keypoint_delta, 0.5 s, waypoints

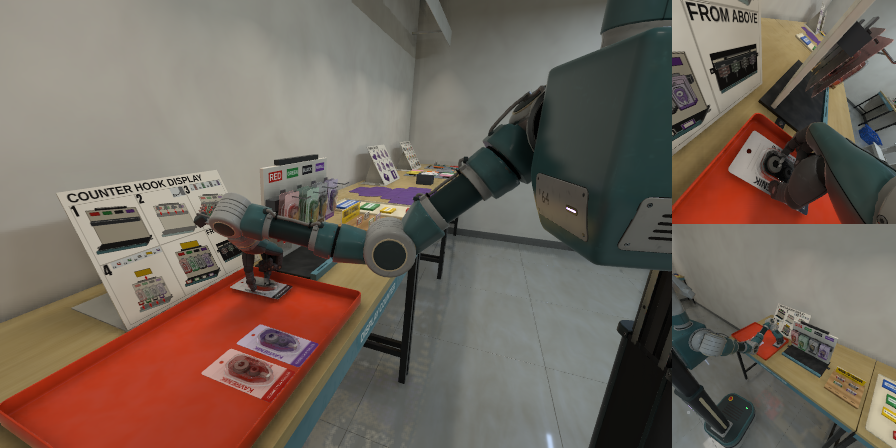R -180 372 748, 0 100 0, 39 0 92, 24, tips 15 20 124, 15 74 125, 6 44 68, -10 41 60, -21 40 54. Base. Camera 400, 1 28 96, 100 -2 0

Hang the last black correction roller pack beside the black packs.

R585448510440488518428494489t502519496i502481496m500500497r499502496l500502498 B500500500
